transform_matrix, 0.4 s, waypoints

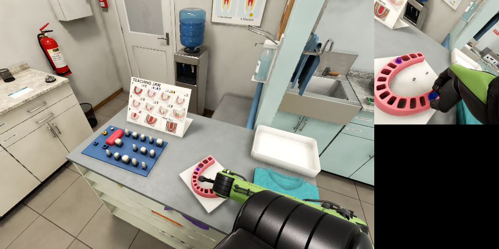R 290 -432 64, 0 0 -100, 32 -95 0, 23, tips 15 28 124, 24 66 125, 6 66 125, -10 41 63. Base. Head -42 42. Camera 111 -56 781, 55 -50 -67, -67 -74 0
matrix: 0.947 0.320 -0.002 0.290 0.320 -0.947 0.001 -0.432 -0.002 -0.002 -1.000 0.064; gripper: 0.023; thumb: 0.015 0.028 0.124; index: 0.024 0.066 0.125; middle: 0.006 0.066 0.125; ring: -0.010 0.041 0.063
base: 0.000 0.000 0.000
head: -0.732 0.732

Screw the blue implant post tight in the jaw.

matrix: 0.399 0.917 0.008 0.291 0.917 -0.399 0.001 -0.432 0.004 0.007 -1.000 0.064; thumb: 0.015 0.027 0.124; index: 0.023 0.066 0.125; ring: -0.010 0.040 0.065
base: 0.000 0.000 0.001
